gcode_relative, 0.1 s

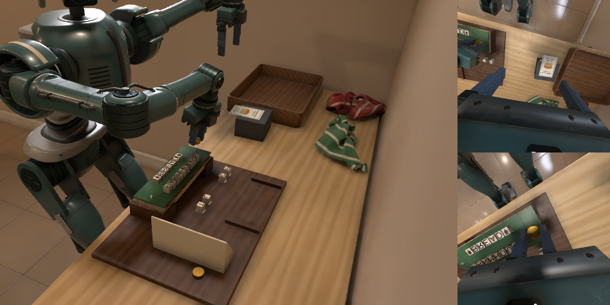R 360 47 123, -19 6 -98, 29 96 0, 24. L 356 278 335, 0 0 -100, 0 100 0, 110. Base. Camera 782 -811 715, -29 78 -55, 92 38 6

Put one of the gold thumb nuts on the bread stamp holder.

T1 G91 G1 X-0.4 Y0.0 Z-3.6 A0.0 B0.0 C0.0 S0.0
